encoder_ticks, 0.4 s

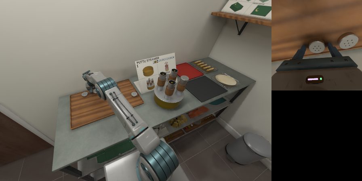R joints -15 70 2 45 -10 51 28, 797 182 844, 27 -4 -96, 13 99 0, 79. Torso joints 529. Base. Head -23 44. Camera -1 118 1544, 66 -28 -70, -39 -92 0
1876,2848,2066,2555,1937,2629,2365,79,529,0,0,2048,1785,2553

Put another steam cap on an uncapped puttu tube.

1876,2848,2065,2555,1937,2628,2366,39,529,0,0,2048,1785,2553
